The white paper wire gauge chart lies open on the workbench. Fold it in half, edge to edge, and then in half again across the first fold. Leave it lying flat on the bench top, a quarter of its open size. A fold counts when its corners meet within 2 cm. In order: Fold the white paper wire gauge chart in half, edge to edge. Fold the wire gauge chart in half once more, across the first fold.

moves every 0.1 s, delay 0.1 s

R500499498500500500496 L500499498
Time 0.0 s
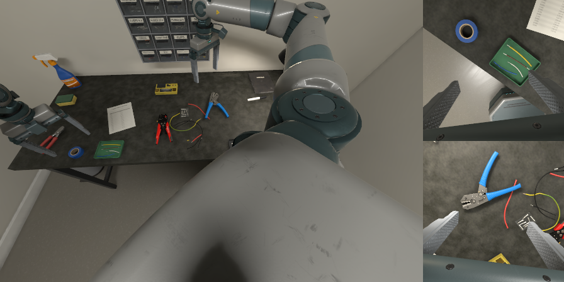C562 R496617409500600500432500427128e575553378 L352634321500600500568500573128e360567236

R493500497500504501500
R482502494500511502493
R466505491500521503500
R450508488499530504492 L500499499
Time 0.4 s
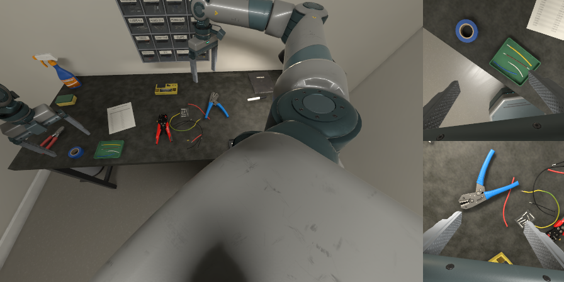C562 R493618409499600500427499431117e574553379 L352634321500600500568500573128e360567236

R440510486498536505500
R434511484498540506493
R433511483497541506500
R432512483496542506492
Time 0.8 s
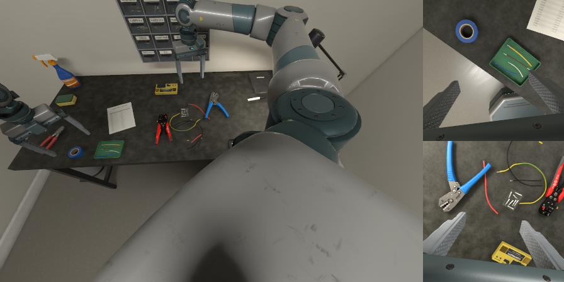C561 R471619409494600499408494461102e559555388 L350632323500600499567500575128e360565238

R432512483496542506500
R432512483495542506492
R431512483495541506500e448513501
R431512483494541506493e446512499
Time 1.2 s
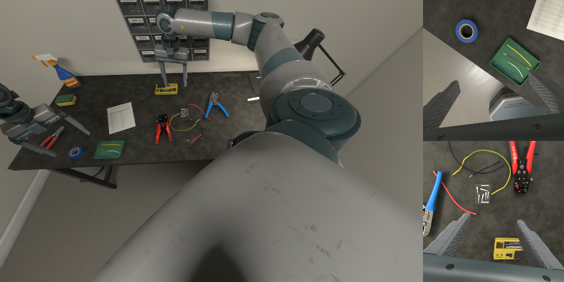C561 R450624405488599499401488506086e544559390 L350632323500600499567500575128e360565238

R430513483493541506500
R429514483492541506493
R428516482492541506500
R428517482492541506493
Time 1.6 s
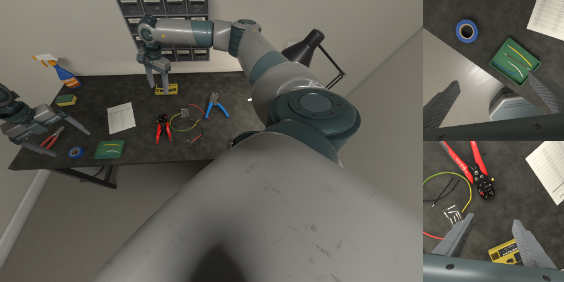C561 R428628400481598498414485549072e527563389 L351632323500600499567500575128e360565238

R428519482491539506500
R429521483491538506495
R431523484491535506500
R433525484492532505496
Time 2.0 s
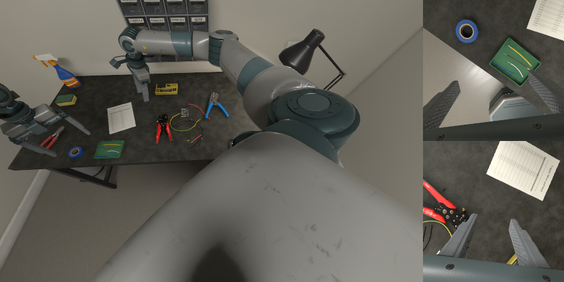C561 R405635395475597497443487581060e509569385 L351632323500600500567500575128e360565238

R436527484492528504500
R439529485493525504496
R441530486494523504500
R443532486494521504500
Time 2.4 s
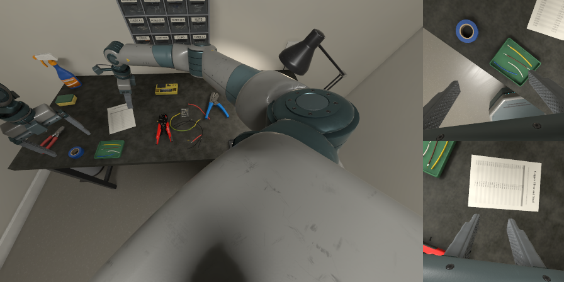C561 R385644390470595497470494595052e492574377 L351632323500600500567500575128e360565238

R449530487495518503500
R457526489496515503500
R470518493497511502500
R483510496
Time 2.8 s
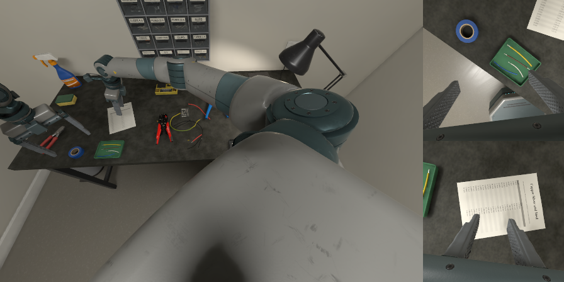C561 R369653386467594497490500599052e475578365 L351632323500600500567500575128e360565238

hold
hold
hold
hold
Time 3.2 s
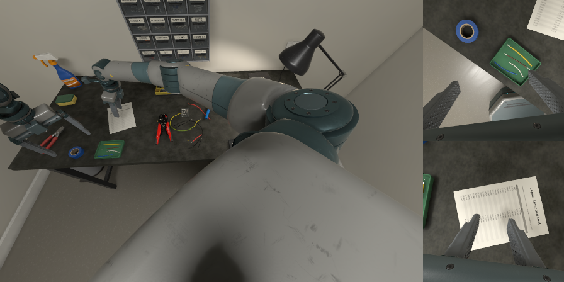C561 R366655386466594497494501600052e470579361 L351632323500600500567500575128e360565238

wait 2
R502498499
R503497498
R504497498
R503497498
hold
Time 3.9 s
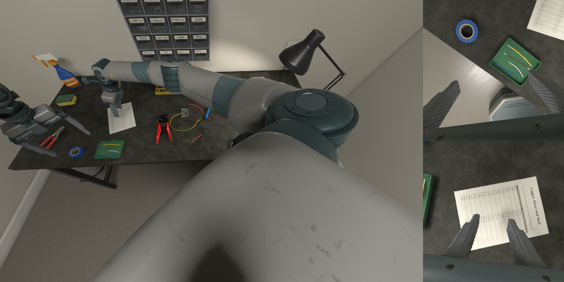C561 R366655386466594497494500600052e470579361 L351632323500600500567500575128e360565238

hold
R502504500
R502511501
R502521502
R502527503
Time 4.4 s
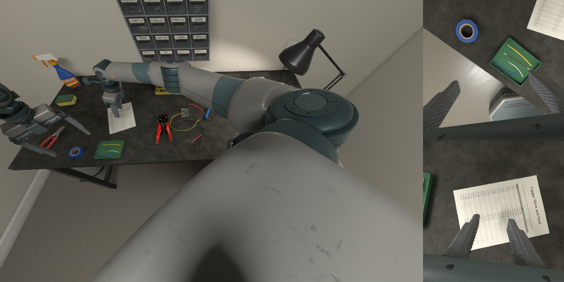C561 R366657386466594497493501600052e470579361 L351632323500600500567500575128e360565238

R501529503
R501527502
R502522501
R502518499
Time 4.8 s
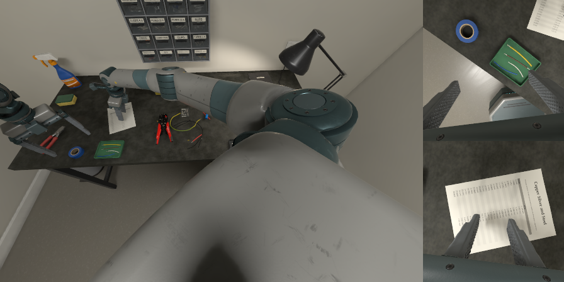C561 R366666387466594497493501600052e466583356 L351632323500600500567500575128e360565238

R503514499
R502510498
R503505499
R504502498501501500500
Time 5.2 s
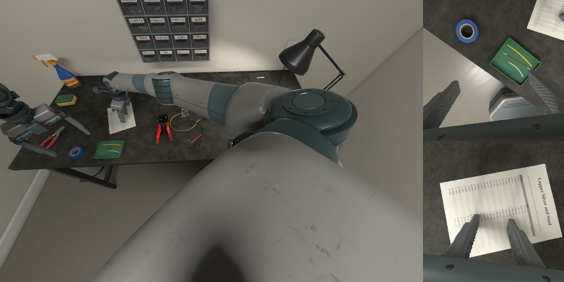C561 R366670388466594497493501600052e463584352 L351632323500600500567500575128e360565238

R511502497500504500497
R519502495500508499500
R530502493500513499500
R539502492500518499500
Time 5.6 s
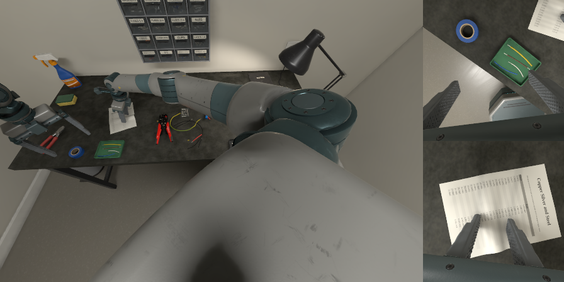C561 R370672385466594500499500600049e469587353 L352634321500600500567500574128e362567236

R546502490499521499500
R549502489499523499500
R549502489499523500500
R548502489500523500500
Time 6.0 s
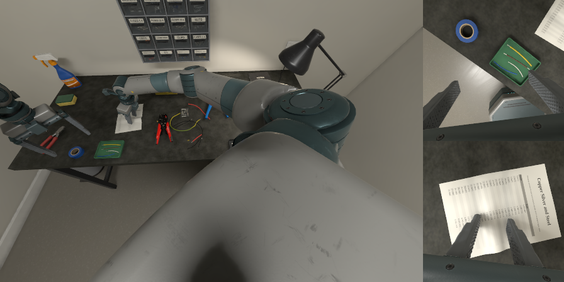C561 R380670385467594507520500598049e484589367 L351632323500600500567500575128e360565238

R543502490500521500500
R536502492500518500500
R525502494500512500500
hold
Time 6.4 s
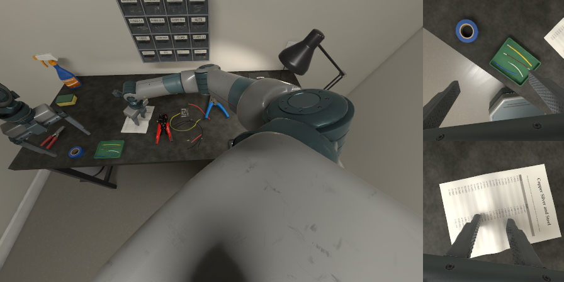C561 R392670383468594514541500591049e497591373 L351632323500600500567500575128e360565238

R508497497
R505492499499501499508
R502484500499499498500
R500475501499497496524
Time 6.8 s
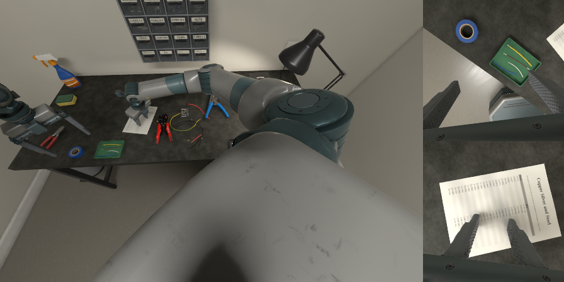C561 R395670382469594515544500590057e500591374 L351632323500600500567500575128e360565238

R498475503499493492500
R495479505498489488520
R494485507497487485500
R493488508496485484520
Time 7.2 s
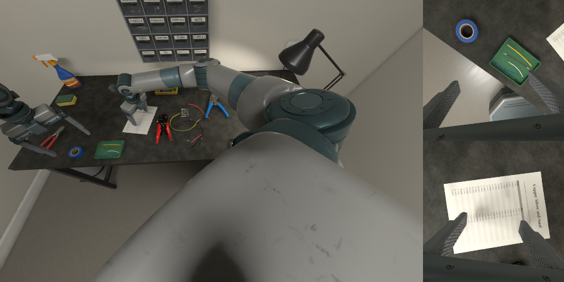C561 R394663383476597512537498593097e496586375 L351632323500600500567500575128e360565238

R494489508495484484500
R494489508495484485511
R495490506495486487500
R496491505496488489500
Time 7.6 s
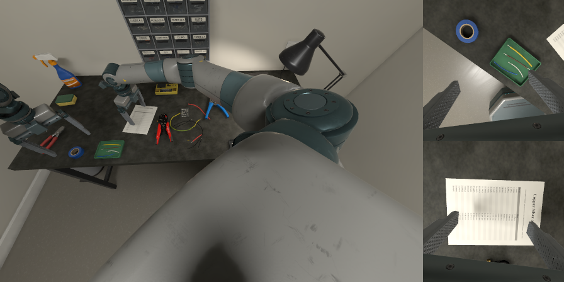C561 R392660386492600504520498598128e483580370 L351632323500600500567500575128e360565238

R498494502497492493500
hold
R501498500
hold
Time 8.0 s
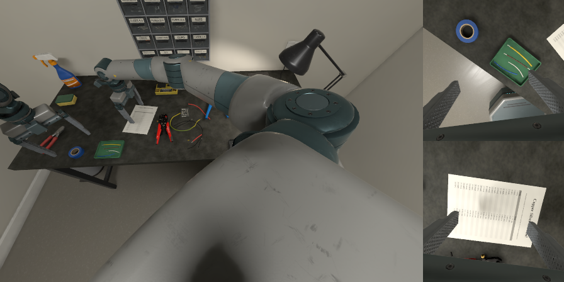C561 R391659387500600500512500599128e473577365 L351632323500600500567500575128e361565238

hold
hold
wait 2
R502506499
R502514498
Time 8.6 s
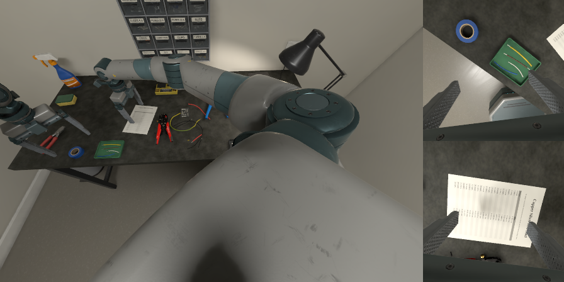C561 R391659388500600500512500599128e473577364 L351632323500600500567500575128e360565238

R502523498
R501528497500499500500
R501527498
R501523498
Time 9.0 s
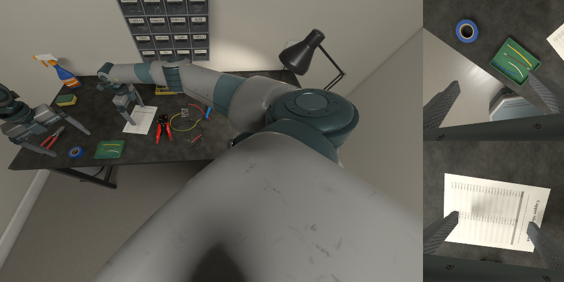C561 R391664387500600500512500599128e471579362 L351632323500600500567500575128e360565238

R502517499
R502513499
hold
hold
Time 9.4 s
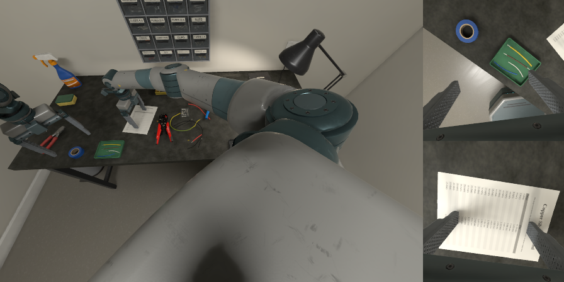C561 R391671387500600500511500599128e469582359 L351632323500600500567500575128e360565238

R502503498
hold
R502503498500500500490
hold
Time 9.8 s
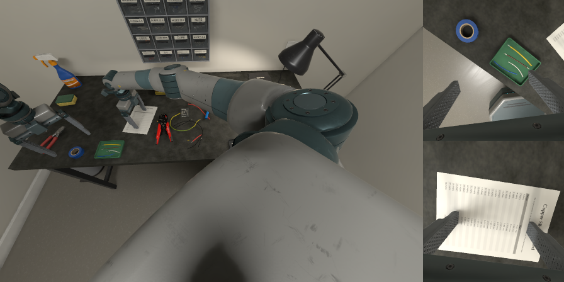C561 R390671388500600500511500599128e469582359 L351632323500600500567500575128e360565239

hold
hold
R502503499500500500490
R502503499500500500490
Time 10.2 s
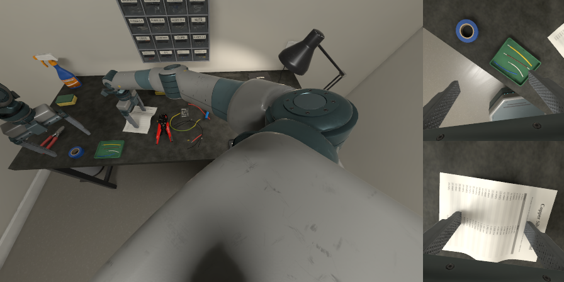C561 R390671388500600500511500599118e469582359 L351632323500600500567500575128e360565239

R503503499500500500497
hold
hold
hold
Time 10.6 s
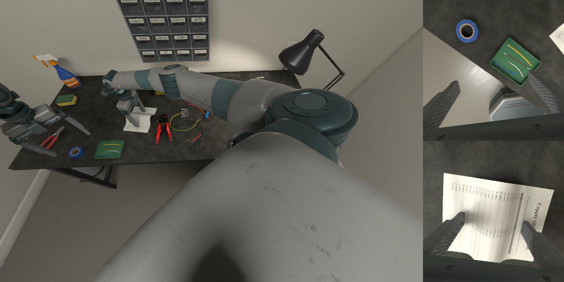C561 R392673385500600500511500599106e470584356 L352634321500600500567500574128e361567236

hold
hold
R502503499500500500490
R502503499500500500490
R502503499500500500495
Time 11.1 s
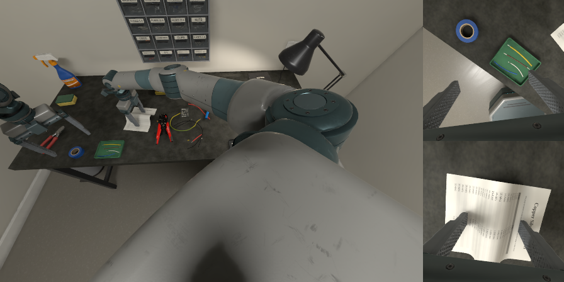C561 R390671388500600500511500599096e469582359 L351632323500600500567500575128e360565239

hold
R503503499500500500497
hold
R503503499500500500490
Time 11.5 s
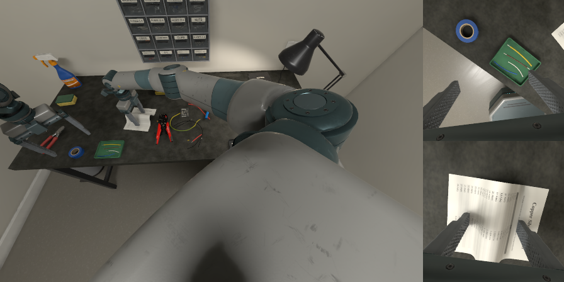C561 R392673385500600500511500599088e470584356 L352634321500600500567500574128e361567236

R503503499500500500490
R503503499500500500496
hold
hold
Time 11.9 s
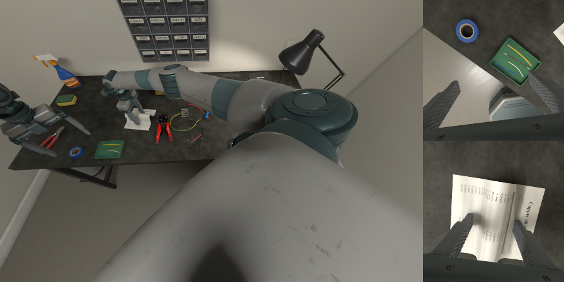C561 R390671388500600500510500599075e469582359 L351632323500600500567500575128e360565239

hold
R503503499500500500490
R503503499500500500490
R503503499500500500496
hold
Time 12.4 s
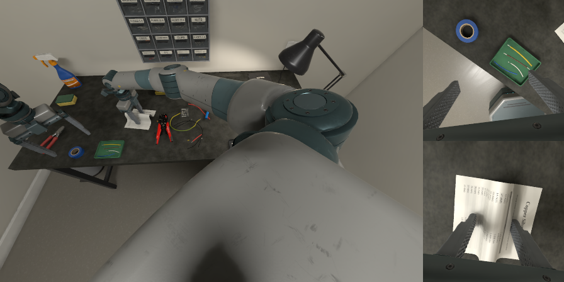C561 R390671388500600500510500599065e469582359 L351632323500600500567500575128e360565239

hold
R503503499500501500497
hold
hold
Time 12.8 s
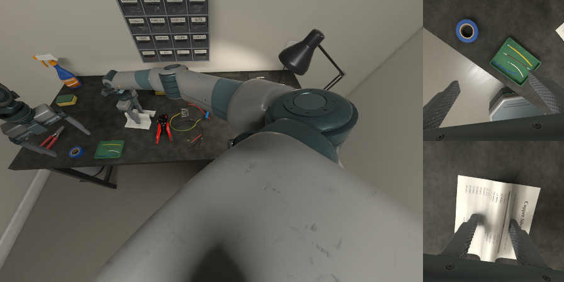C561 R390671388500600500511500599058e469582359 L351632323500600500567500575128e360565239

R503501499500500500490
R503498499
R503494499500500500490
R503488499
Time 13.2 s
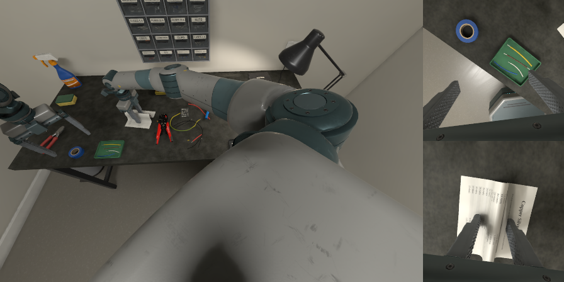C561 R391671388500600500511500599038e469582359 L351632323500600500567500575128e360565239

R502481498500500500490
R502476498
R502475498500500500490
R502476499500500500490
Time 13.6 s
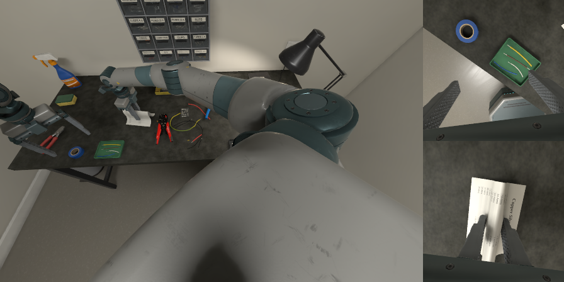C561 R391666387500600500511500599018e471580361 L351632323500600500567500575128e360565238

R501478499500500500491
R501482499499500500491
R501487499499500500495
R502492499
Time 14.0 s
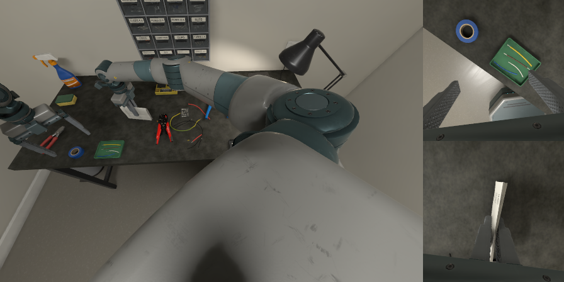C561 R391660387500600500511500599002e472577364 L351632323500600500567500575128e360565238

R501495499500500500500
hold
hold
hold
R502499496504495502500
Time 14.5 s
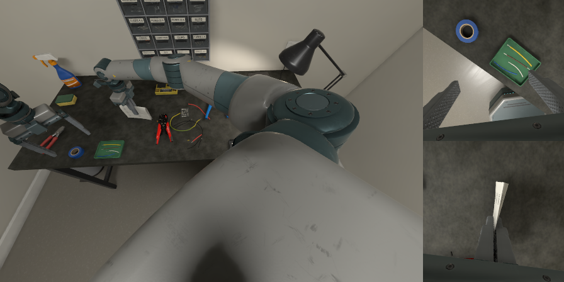C561 R391659387500600499511501599002e472576364 L351632323500600500567500575128e360565238

R502498492508490504500
R502498486513483507500
R502497482517479508500
R503496478520475509500
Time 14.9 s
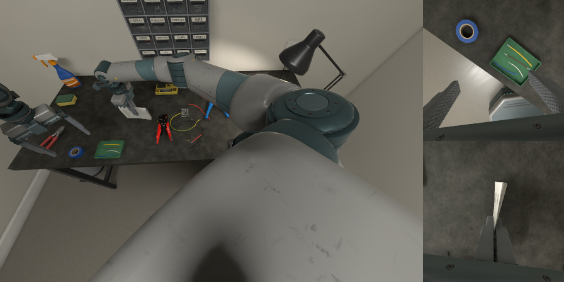C561 R391658386496600506503494600002e477577368 L351632323500600500567500575128e360565238

R503497476522474508500
R502498476523473507500
R502499476524474505500
R501503477525475504500
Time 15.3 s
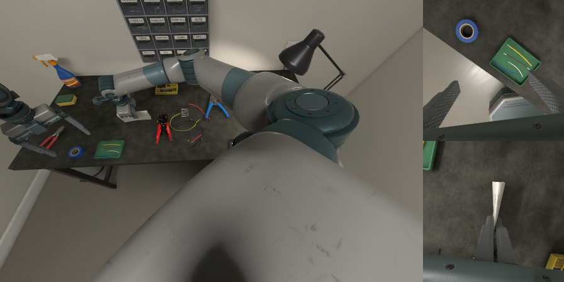C561 R391658379483595526478470593002e486577373 L351632323500600500567500575128e360565238

R502506478524477503522
R501508483519483502500
R500507489513489501538 L501499499
R500506495507494500500
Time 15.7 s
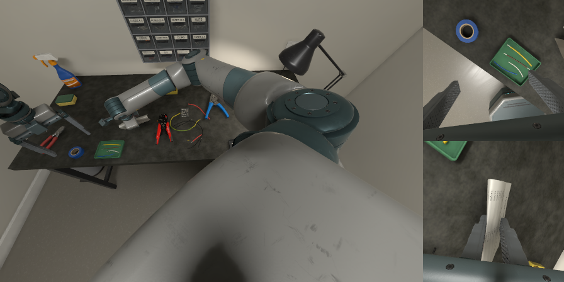C561 R392659373471585544458447574024e488579374 L351632323500600500567500575128e360565238

R501505496503497500508
R506505492
R511505485
R515505479
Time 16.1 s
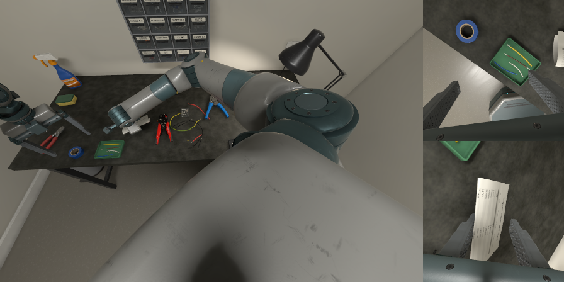C561 R392661371468582547454443568061e487581373 L351632323500600500567500575128e360565238

R516502477499502500507
R513493481494508502500
R508482488489516504508
R503479495484523506500
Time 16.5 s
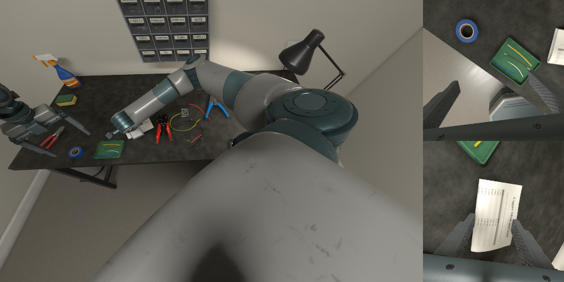C561 R396662365469583547456444570068e489583373 L351632323500600500567500575128e360565238

R500482500481527507508
R499489503481529506500
R498493504481530505508
R498497504481531504500
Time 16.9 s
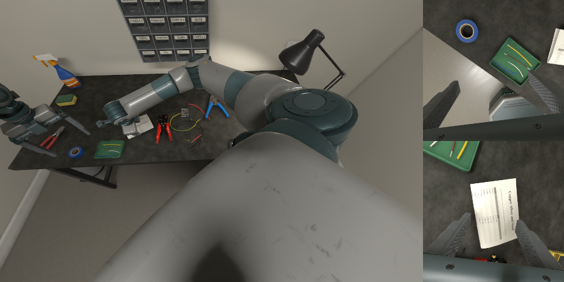C561 R396657364474589539480456588084e490583373 L351632323500600500567500575128e360565238

R498499503482531504508
R498500503483532503500
R497501503484532502508
R498501504484533501500
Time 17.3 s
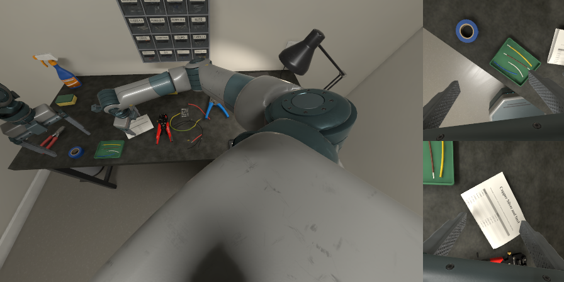C561 R395657366482594527513475596100e489585372 L351632323500600500567500575128e360565238

R498502504485533500508
R498502504485534499500
R498502503486534498508
R498502504487534497500
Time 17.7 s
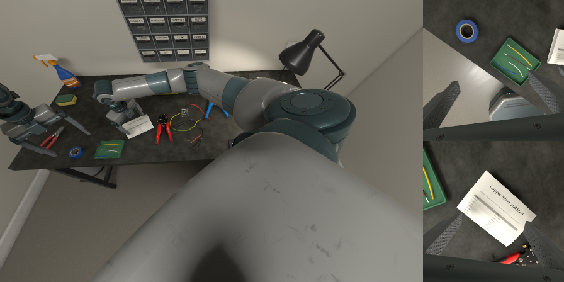C561 R394658367490598516547491588116e486587369 L351632323500600500567500575128e360565238

R498502503488533496505
R498501503490529496500
R499501502492524496500
R500500501495515497500
